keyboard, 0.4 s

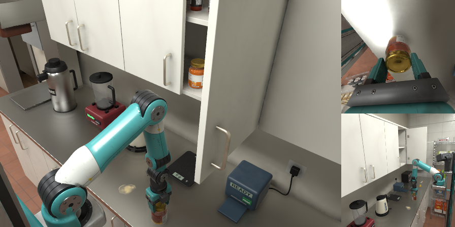R -39 961 735, 0 100 -1, 79 0 61, 58. Camera 1064, 1 56 83, 100 -1 0

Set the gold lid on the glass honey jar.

> f1 e42 x10
